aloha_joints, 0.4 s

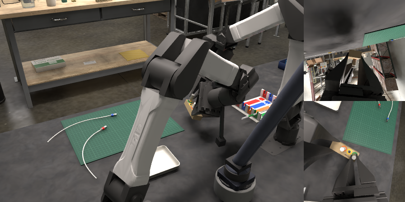R joints 8 1 123 45 55 77, 324 -128 92, 7 59 -81, 89 32 31, 11. L joints 79 29 93 36 144 38, 260 -97 58, 83 -6 -55, 30 88 36, 31. Camera -334 463 581, 73 -46 -51, -54 -84 -1
[1.378, 0.506, 1.624, 0.632, 2.505, 0.666, 0.42, 0.145, 0.009, 2.148, 0.794, 0.966, 1.339, 0.15]

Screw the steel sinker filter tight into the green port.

[1.385, 0.506, 1.624, 0.634, 2.502, 0.664, 0.28, 0.136, -0.175, 2.380, 0.593, 0.958, 1.794, 0.11]
